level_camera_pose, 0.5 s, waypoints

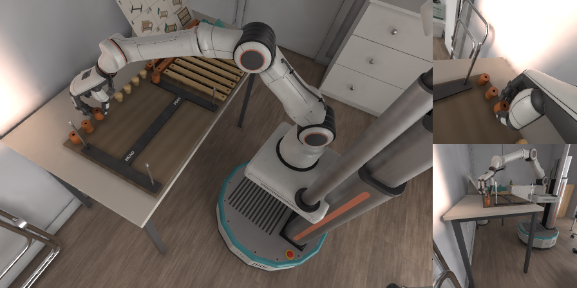R -393 767 613, -1 100 0, -100 -1 -4, 24, tips 22 43 176, 34 87 178, 9 89 178, -14 58 82, -31 59 74. Base. Camera 1617, 7 84 54, 100 -8 0
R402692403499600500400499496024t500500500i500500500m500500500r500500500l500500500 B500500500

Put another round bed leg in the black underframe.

R419679384500600500401500489009t503533488i497484494m499483493r500502497l500500498
